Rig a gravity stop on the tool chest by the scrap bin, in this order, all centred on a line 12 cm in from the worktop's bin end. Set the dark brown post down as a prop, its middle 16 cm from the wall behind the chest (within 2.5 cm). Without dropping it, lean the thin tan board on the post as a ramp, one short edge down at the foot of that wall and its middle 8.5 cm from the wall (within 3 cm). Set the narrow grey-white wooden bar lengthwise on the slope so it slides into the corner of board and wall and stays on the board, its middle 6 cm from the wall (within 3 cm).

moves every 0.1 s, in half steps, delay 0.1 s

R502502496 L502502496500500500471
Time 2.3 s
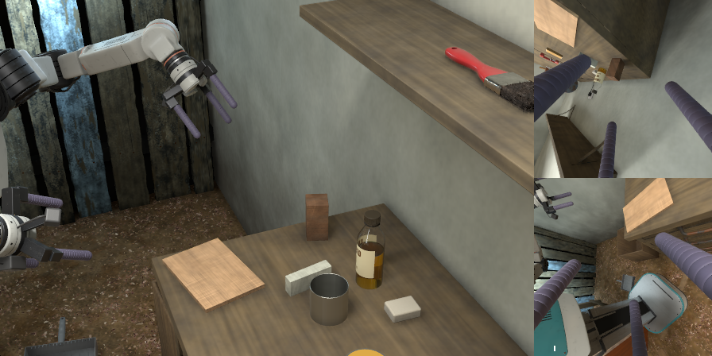C530 R402681508537560571584511447116e293639415 L465689637557566451524544587116e346681706

L505502489504504502500
L511506485511510505500
L519510478517516506500
L526514468523522508500
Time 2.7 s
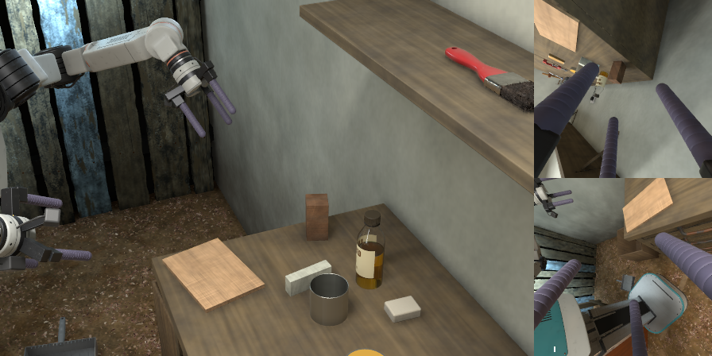C530 R402681508537560571584511447116e294639414 L467690634553569452528540587087e350678706

L527514460524526509500
L528512458527528508500
L528512458527528508500
L528512458525528507500
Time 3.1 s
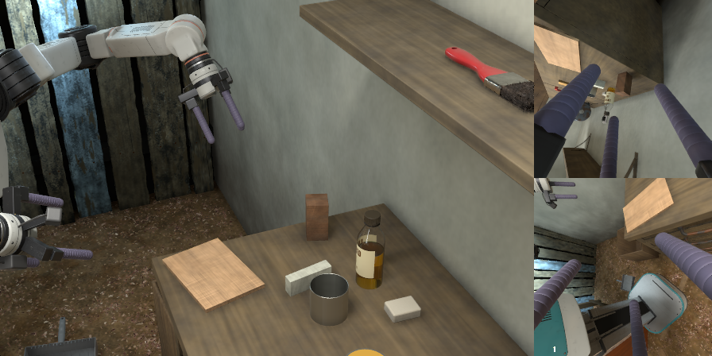C530 R403681509537560571584511447116e294639415 L473693627539581457543525587087e368665708

L528512458523528508500
L527512460524528509500
L528512462525528507500
L528512464523528506500
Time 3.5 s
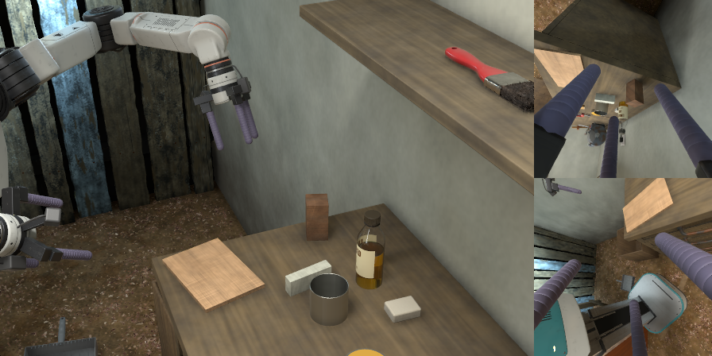C530 R403681508537560571584511447116e293639415 L479695618525591466560513579087e388651703

L528510464523528508500
L528510464523528508500
L528510462523530506500
L529510465523530506500
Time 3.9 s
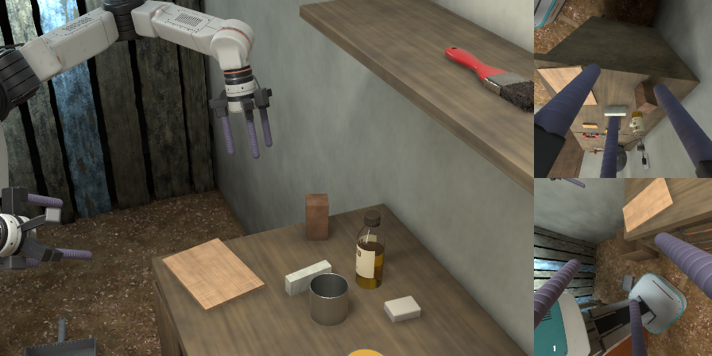C530 R403681508537560571584511447116e293639415 L485698611513597478576505565087e405640693

L529510465523530508500
L529510465521530507500
L529510465521530507500
L529510465523528508500
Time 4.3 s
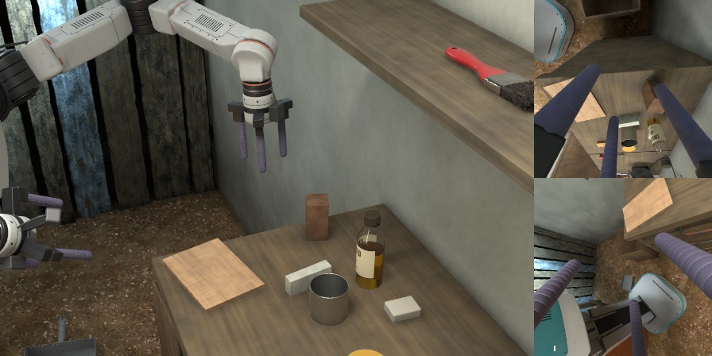C530 R403681508537560571584511447116e293639415 L491700604503600493589501546087e419631678

L529510465523528508500
L529510465523530508500
L531510466523530508500
L531510466521530507500
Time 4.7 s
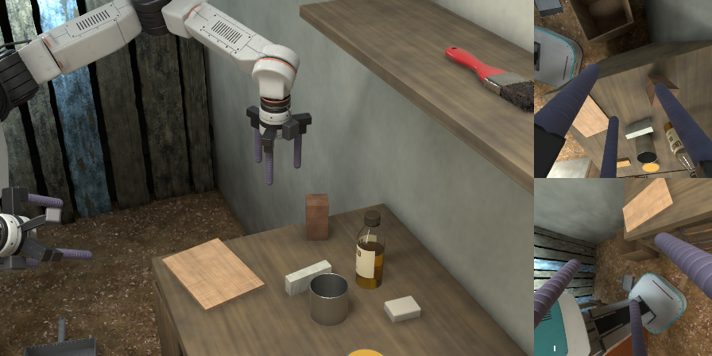C530 R403681508537560571584511447116e293639415 L497701596496599510597501525087e430624659

L531510466520530509500
L531508466522530510500
L531510466523530508500
L533510467523530508500
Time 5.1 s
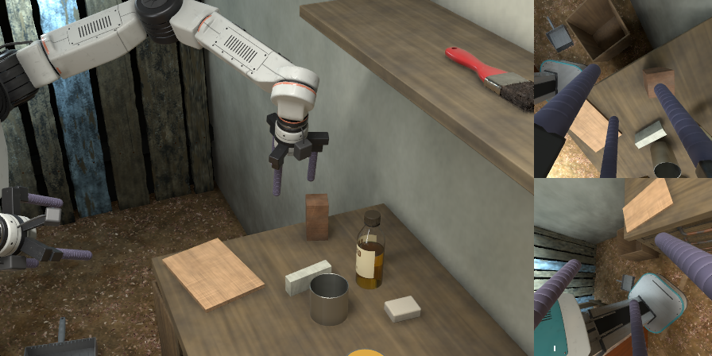C530 R403681508537560571584511447116e293639415 L504703589493596527600507502087e437622637

L533510467522530510500
L533510467524530511500
L533512467524528509500
L535514468524528509500
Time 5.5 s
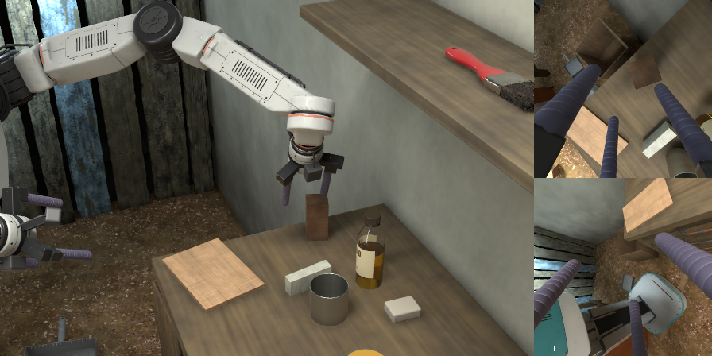C530 R403681508537560571584511447116e293639415 L511705583493589545597516482087e440625614

L532516473522528510500
L531520477520524509500
L528524482518522508500
L521534492515518507500
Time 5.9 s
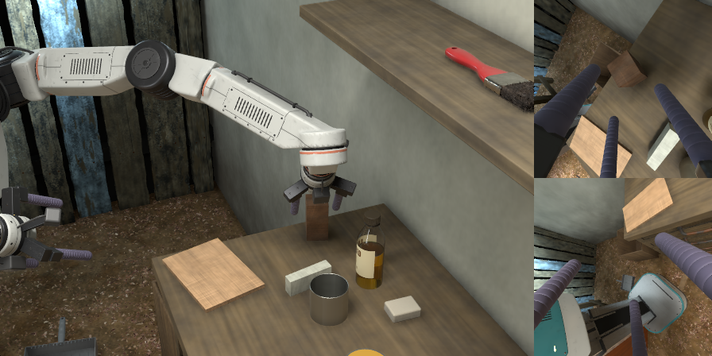C530 R403681508537560571584511447116e293639415 L518708577497581559590528467087e438637591

L517536501510512502500
L509524504
L504508500
hold
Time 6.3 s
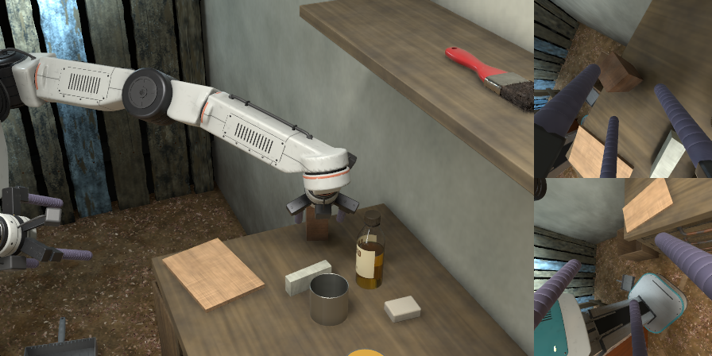C530 R403681508537560571584511447116e293639415 L520714578499577564587532462087e436648584

hold
hold
hold
L503504497
L504504495
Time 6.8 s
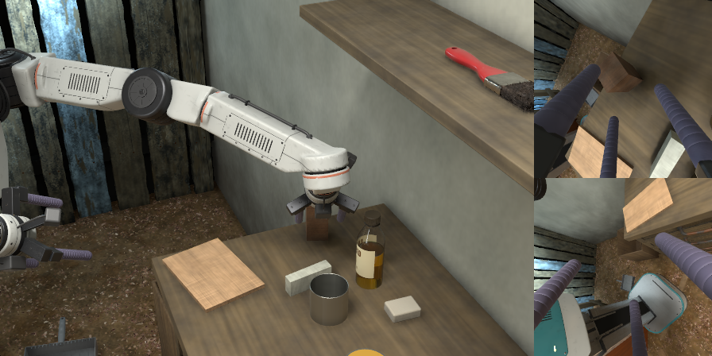C530 R403681508537560571584511447116e293639415 L520714578500577564587532462087e437648584

L503504495502500501500
hold
hold
L500520509
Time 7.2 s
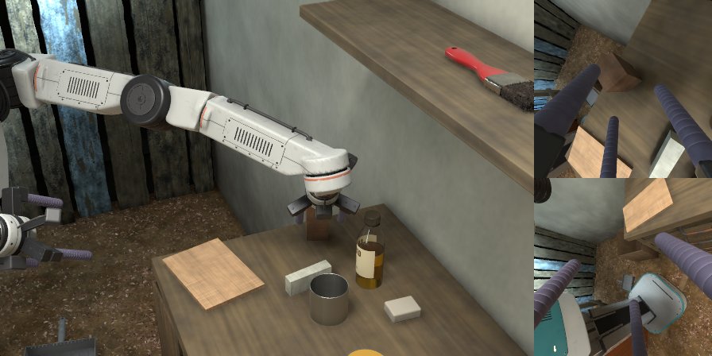C530 R403681508537560571584511447116e293639415 L520714577500577564587532463087e436651582

L500540520
L499548526
L500548524
L502538521
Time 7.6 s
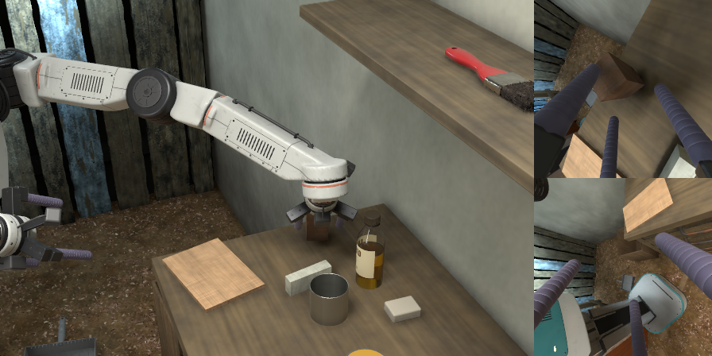C530 R403681508537560571584511447116e293639415 L520722582499576564587532463087e438649587

L500528513
L500516504
hold
hold
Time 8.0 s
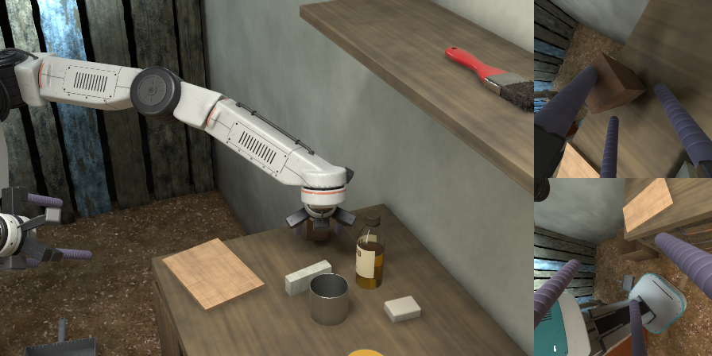C530 R403681508537560571584511447116e293639415 L520727585499577564587532463087e439650590

L503502499500500500460
L503502499500500500460
L502502496500500500460
L502502496500500500460
L501502498500500500460
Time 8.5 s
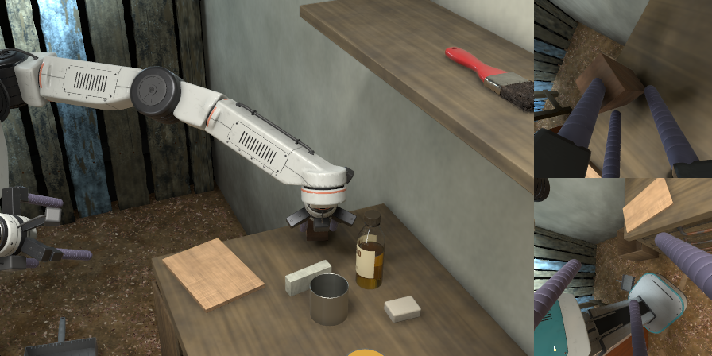C530 R403681508537560571584511447116e293639415 L520727585499577564587532463060e439650590

L501502498500500500490
L502498496500500500490
L502478496498500499490
L503458497496500500500
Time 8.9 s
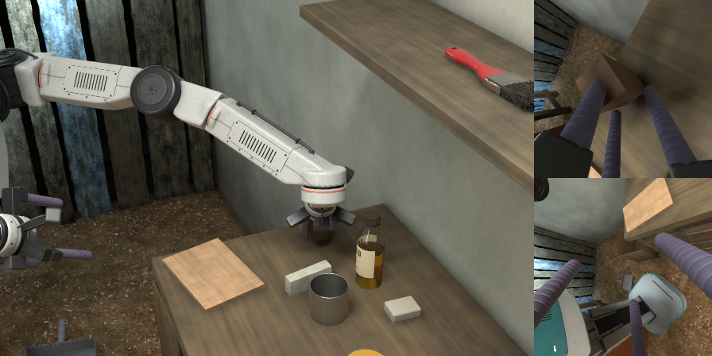C530 R403682508537560571584511447116e293639415 L520726585499577564587532462057e439650590

L509460495482496501500
L512476492471492500500
L514492493467492500500
L517502492465492499500
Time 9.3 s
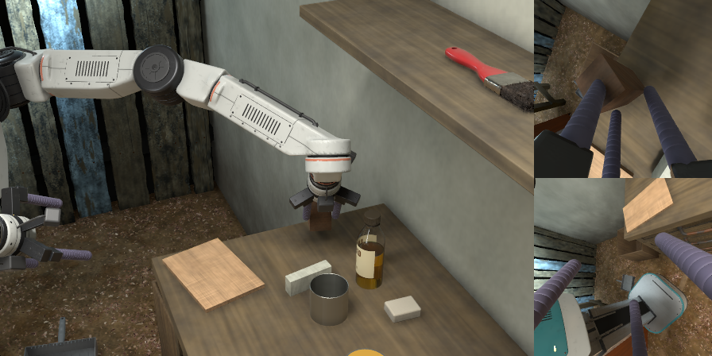C530 R402681508537560571584511447116e293639415 L521719584498584554588527461057e440642597

L517508492464492497500
L515508492464492497500
L515506492464492497500
L516506490465492495500
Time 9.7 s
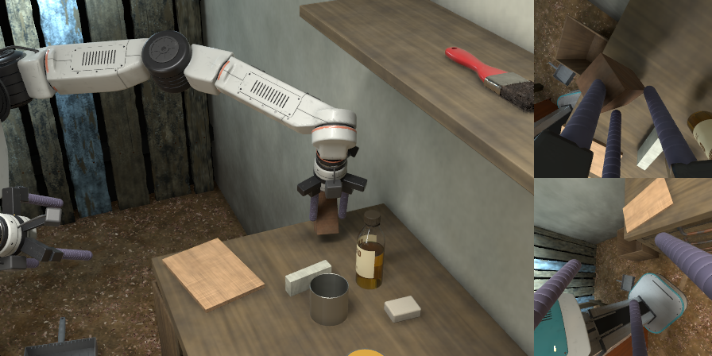C530 R403681508537560571584511447116e293639415 L525720583497597526591513461057e442640610

L516508490465492495500
L517508492465492495500
L517508492463492494500
L517508492463492494500
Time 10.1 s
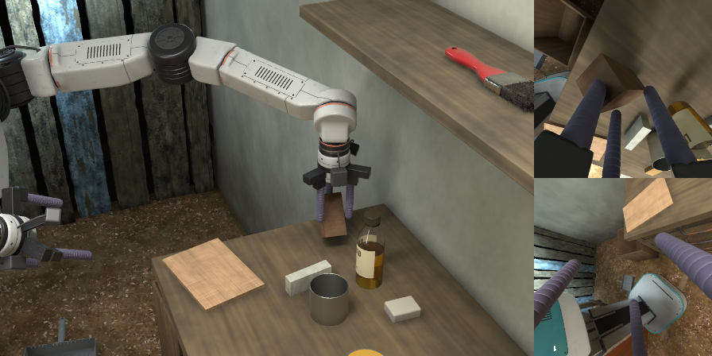C530 R403681508537560571584511447116e293639415 L528721582500600499594499465057e443641624

L518506491466494493500
L518506491466494493500
L517506492464492492500
L517506492464492492500
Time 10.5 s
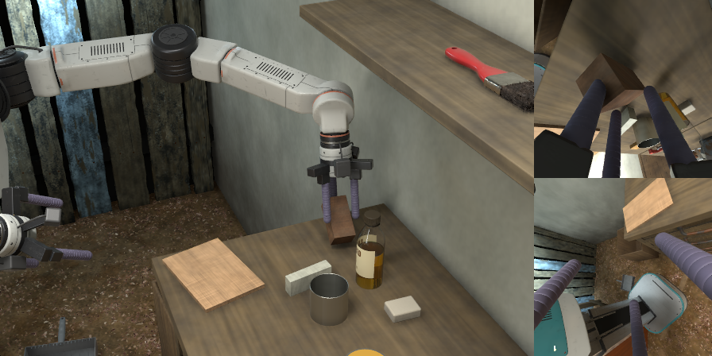C530 R403681508537560571584511447116e293639415 L532722580506596473595486472057e441645637

L517504492465492490500
L517504492465492490500
L519504493467492491500
L519506493467492491500
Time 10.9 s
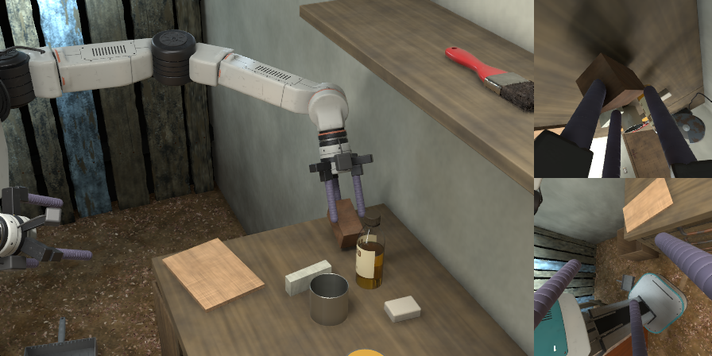C530 R403681508537560571584511447116e293639415 L536723579515585449595474484057e438652649

L517506492467492489500
L515508496470494488500
L512514497476494491500
L509518495483496494500
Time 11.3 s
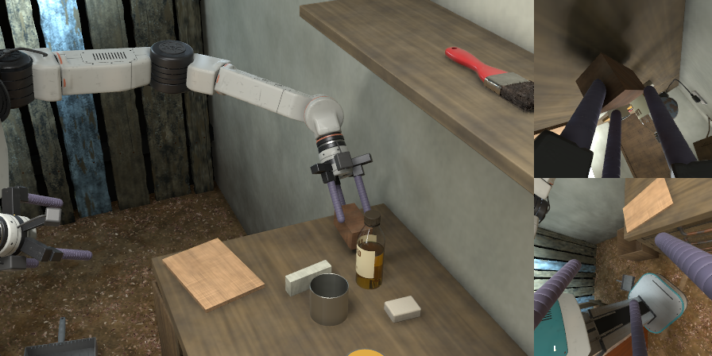C530 R403681508537560571584511447116e293639415 L539724578524569432593464496057e435660655

L506512496491498496500
hold
hold
hold
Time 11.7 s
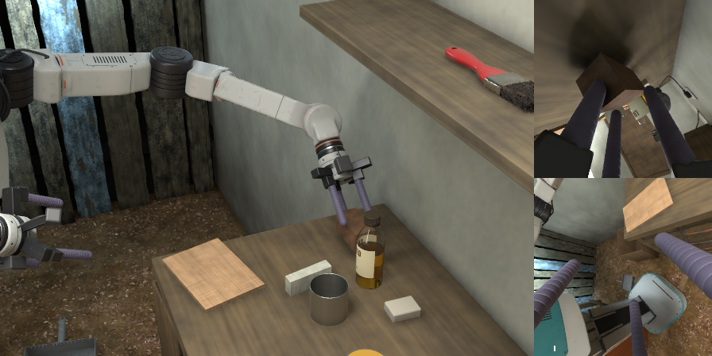C530 R403681508537560571584511447116e293639415 L540726578527564428592462500057e434665657

L499502497
hold
L499508497
L498516499
L498520499
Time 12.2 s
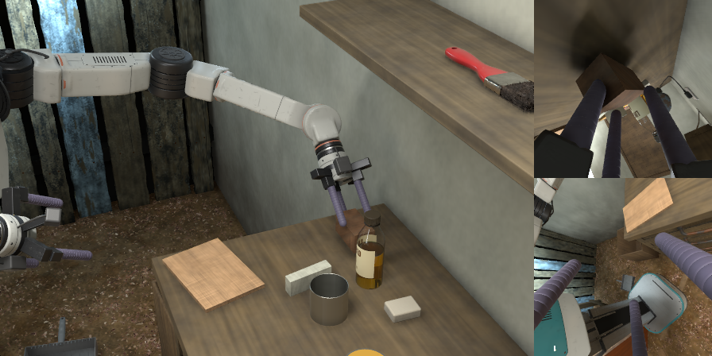C530 R403681508537560571584511447116e293639415 L540727578527565428592462500057e434665657

L498518499
L499512497
hold
hold
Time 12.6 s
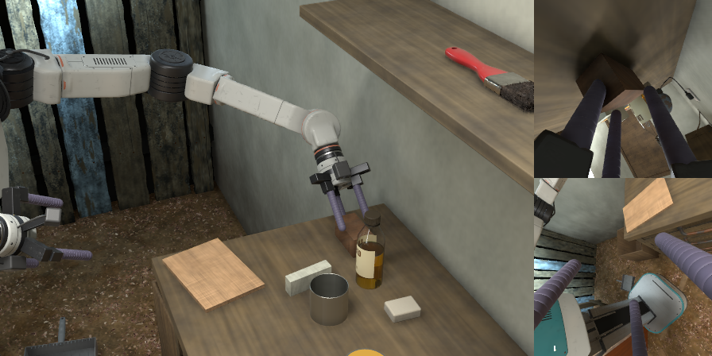C530 R403681508537560571584511447116e293639415 L540729578527564428592461500057e433666657

L499504497502500501527
hold
hold
hold
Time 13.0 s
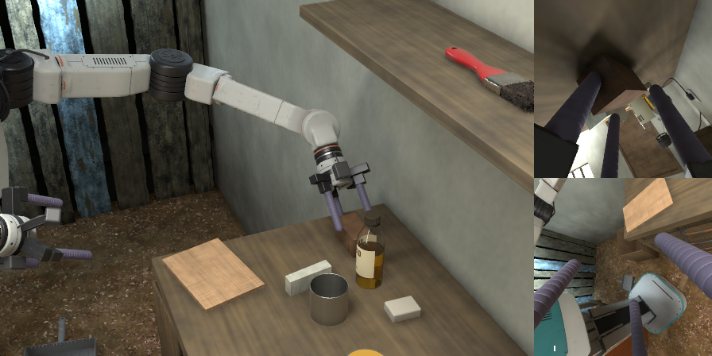C530 R403681508537560571584511447116e293639415 L540729578527565429592462500074e433666657

hold
hold
L497490505
L493472519
L480452528501500498500
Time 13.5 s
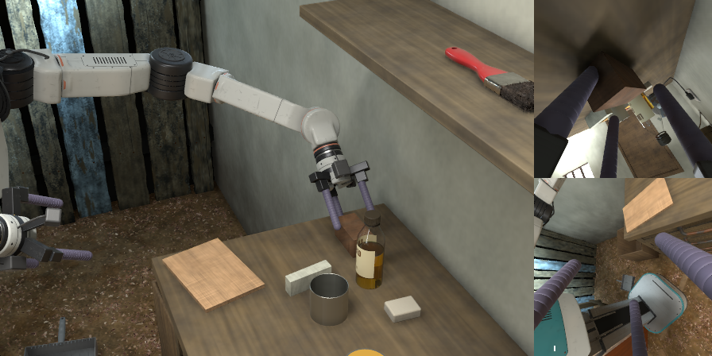C530 R403682508537560571584511447116e293639415 L539728580527565429592462500085e433666658

L465436528505500494500
L453438516510500487500
L445458490512500484500
L441478470515502483500
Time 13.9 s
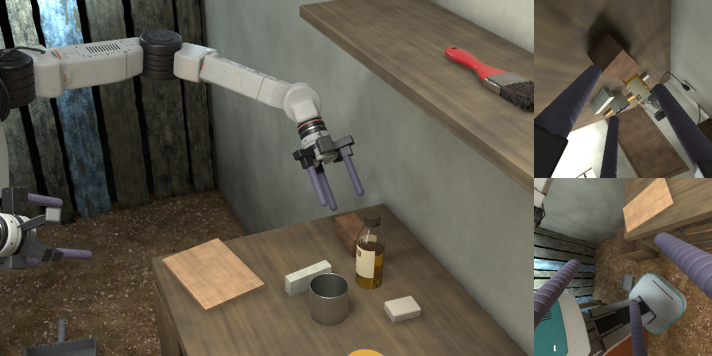C530 R402681508537560571584511447116e293639415 L531715585532566432589455498085e427658671

L439488461517502482500
L434494456517502482500
L431496453517502483500
Re507494499 L430500452520502485500e490466511
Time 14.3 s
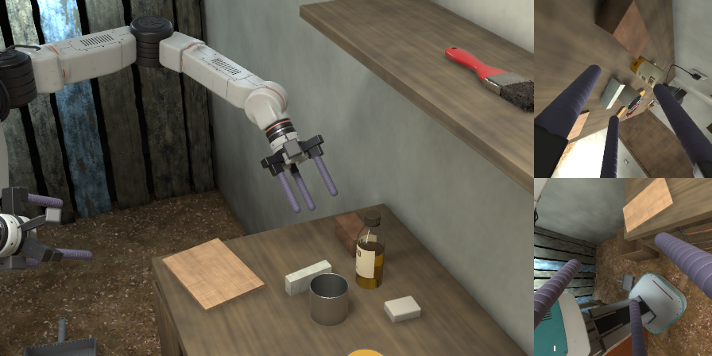C530 R403681508537560571584511447116e293639415 L516712576541569440582443491085e421653679

L429504454520502485500e497458501
L426504450520502485500e503454493
L421506448524502487500e509452485
L417506446524502487500
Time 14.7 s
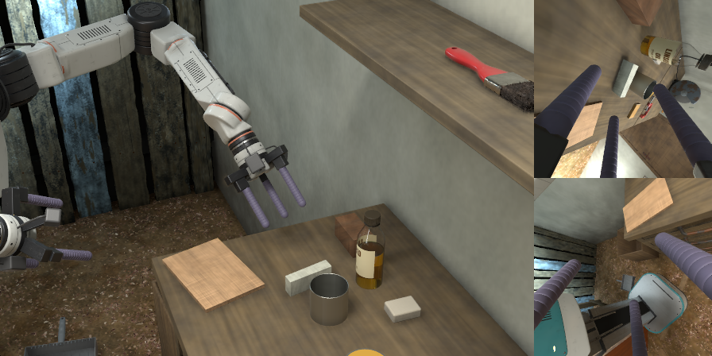C530 R403681508537560571584511447116e293640415 L500712566549572450574436480085e421644679

L415510445523502489500
L417516446524502491500
L422522449524502491500
L437534460519502493500
